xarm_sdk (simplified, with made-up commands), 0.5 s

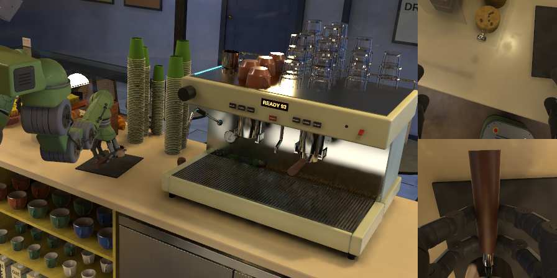R 618 71 63, 8 0 -100, -17 99 -1, 17, tips 18 -16 145, 18 16 146, -18 15 146, -18 -15 146. L 489 313 254, 45 13 -88, 26 -96 0, 126, tips 18 74 147, 18 -74 147, -18 -74 147, -18 74 147. Camera -868 -1275 901, 81 47 -35, 52 -85 6
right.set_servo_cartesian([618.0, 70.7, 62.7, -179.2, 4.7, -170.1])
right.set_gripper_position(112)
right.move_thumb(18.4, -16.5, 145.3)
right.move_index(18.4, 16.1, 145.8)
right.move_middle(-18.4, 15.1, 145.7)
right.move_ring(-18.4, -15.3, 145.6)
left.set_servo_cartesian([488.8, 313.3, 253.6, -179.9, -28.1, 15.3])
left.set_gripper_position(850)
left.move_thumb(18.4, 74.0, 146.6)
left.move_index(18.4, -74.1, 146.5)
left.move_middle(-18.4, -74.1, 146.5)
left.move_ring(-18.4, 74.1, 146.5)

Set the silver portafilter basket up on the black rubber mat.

right.set_servo_cartesian([641.4, 105.2, 54.9, -179.8, 5.4, -169.2])
right.set_gripper_position(14)
right.move_thumb(18.4, 9.5, 132.2)
right.move_index(18.4, -22.4, 122.3)
right.move_middle(-18.4, -22.4, 122.2)
right.move_ring(-18.4, 21.9, 122.3)
left.set_servo_cartesian([488.3, 313.1, 253.8, -179.9, -28.1, 15.3])
